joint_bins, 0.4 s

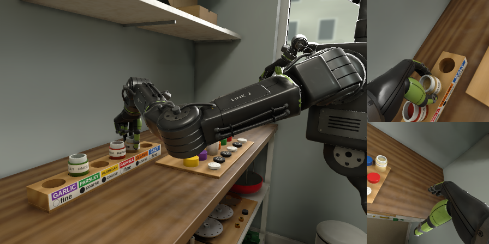R joints 87 78 -60 113 -101 84 -147, 453 -368 255, 0 -1 -100, 100 0 0, 96, tips 15 -12 123, 21 106 124, 4 106 125, -13 107 122, -28 104 102. L joints 55 51 -44 84 61 -67 8, 596 332 76, 0 1 -100, -97 23 0, 47, tips 15 -14 125, 24 -76 125, 6 -75 126, -10 -42 56, -22 -42 51. Torso joints 422. Base. Camera -132 811 333, 69 -69 -21, -70 -71 2

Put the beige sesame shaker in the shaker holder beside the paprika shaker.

128 128 128 128 128 128 128 255 128 128 128 128 128 128 128 128 128 128 128 128 128 128 128 133 129 129 131 129 121 130 190 128 136 128 128 118 128 128 117 128 128 129 133 128 129 131 128 128 128 128
